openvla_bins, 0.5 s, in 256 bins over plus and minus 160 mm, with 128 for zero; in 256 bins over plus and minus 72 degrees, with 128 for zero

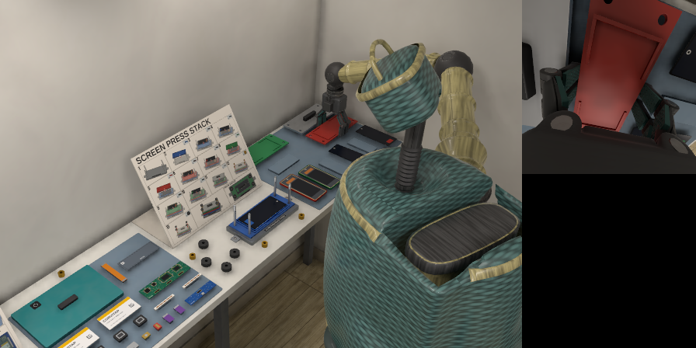R 275 -179 2420, 0 81 59, 76 39 -53, 91. Base. Camera 1306, 1 -81 -59

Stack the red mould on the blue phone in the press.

118 95 81 128 128 128 183 128 128 128
